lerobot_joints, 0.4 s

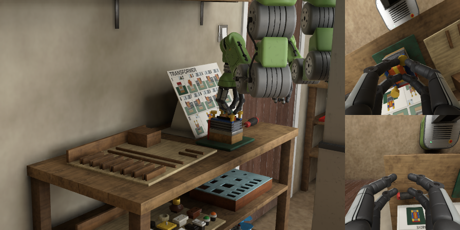R joints 51 -24 87 49 60 -148 -80, 332 -504 135, 0 0 -100, 0 100 0, 22, tips 18 -19 147, 18 19 147, -18 19 147, -18 -19 146. L joints -48 -5 76 42 61 -149 -10, 384 -134 139, -1 1 -100, 47 88 0, 9, tips 19 12 146, 18 -13 146, -18 -6 143, -18 6 143. Torso joints 761. Base. Camera -513 1476 536, 57 -79 -22, -81 -59 2
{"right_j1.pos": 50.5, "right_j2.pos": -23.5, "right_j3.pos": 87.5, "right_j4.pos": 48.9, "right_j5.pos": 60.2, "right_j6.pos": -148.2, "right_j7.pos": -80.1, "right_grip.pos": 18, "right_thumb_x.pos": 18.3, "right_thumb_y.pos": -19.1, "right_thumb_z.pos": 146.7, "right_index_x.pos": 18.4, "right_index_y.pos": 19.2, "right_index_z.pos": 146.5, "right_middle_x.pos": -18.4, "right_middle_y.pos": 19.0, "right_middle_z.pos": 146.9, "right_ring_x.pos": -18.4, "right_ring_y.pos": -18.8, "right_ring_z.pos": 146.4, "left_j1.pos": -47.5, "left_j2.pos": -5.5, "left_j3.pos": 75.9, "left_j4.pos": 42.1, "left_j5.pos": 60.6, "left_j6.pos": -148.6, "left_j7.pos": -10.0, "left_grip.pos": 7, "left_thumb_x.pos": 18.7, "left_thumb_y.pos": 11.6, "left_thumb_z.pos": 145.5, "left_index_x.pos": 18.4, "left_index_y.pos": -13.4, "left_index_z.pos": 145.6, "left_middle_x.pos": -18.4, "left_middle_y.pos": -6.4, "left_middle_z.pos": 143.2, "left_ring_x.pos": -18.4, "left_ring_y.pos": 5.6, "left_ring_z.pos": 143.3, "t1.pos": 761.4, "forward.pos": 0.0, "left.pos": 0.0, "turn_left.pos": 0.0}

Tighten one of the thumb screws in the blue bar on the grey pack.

{"right_j1.pos": 50.5, "right_j2.pos": -23.5, "right_j3.pos": 87.5, "right_j4.pos": 48.6, "right_j5.pos": 59.8, "right_j6.pos": -147.6, "right_j7.pos": -80.5, "right_grip.pos": 18, "right_thumb_x.pos": 18.3, "right_thumb_y.pos": -19.9, "right_thumb_z.pos": 146.3, "right_index_x.pos": 18.4, "right_index_y.pos": 19.5, "right_index_z.pos": 146.6, "right_middle_x.pos": -18.4, "right_middle_y.pos": 19.1, "right_middle_z.pos": 146.6, "right_ring_x.pos": -18.4, "right_ring_y.pos": -18.9, "right_ring_z.pos": 147.0, "left_j1.pos": -49.4, "left_j2.pos": -6.0, "left_j3.pos": 75.3, "left_j4.pos": 43.4, "left_j5.pos": 60.4, "left_j6.pos": -148.4, "left_j7.pos": -60.5, "left_grip.pos": 0, "left_thumb_x.pos": 18.4, "left_thumb_y.pos": 2.5, "left_thumb_z.pos": 141.6, "left_index_x.pos": 18.4, "left_index_y.pos": 0.5, "left_index_z.pos": 139.7, "left_middle_x.pos": -18.4, "left_middle_y.pos": 0.1, "left_middle_z.pos": 140.1, "left_ring_x.pos": -18.4, "left_ring_y.pos": -0.9, "left_ring_z.pos": 140.3, "t1.pos": 762.6, "forward.pos": 0.1, "left.pos": -0.1, "turn_left.pos": 0.0}
